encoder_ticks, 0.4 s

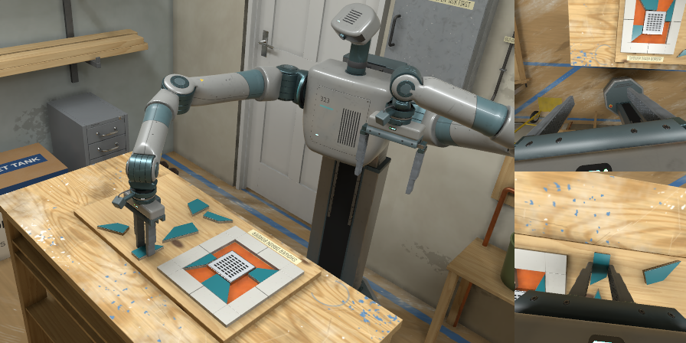R joints 95 26 -113 60 -76 75 42, 767 -257 38, 0 0 -100, -19 -98 0, 37. L joints 120 55 -86 121 -60 104 -109, 444 274 328, 0 0 -100, 0 -100 0, 128. Torso joints 698. Camera 1594 582 974, -74 -44 -50, -55 83 8
3134,2345,767,2736,1188,2902,2531,37,3409,2669,1069,3429,1363,3233,810,128,698

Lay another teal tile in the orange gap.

3156,2349,773,2750,1193,2923,2528,31,3409,2669,1069,3430,1364,3233,810,128,698
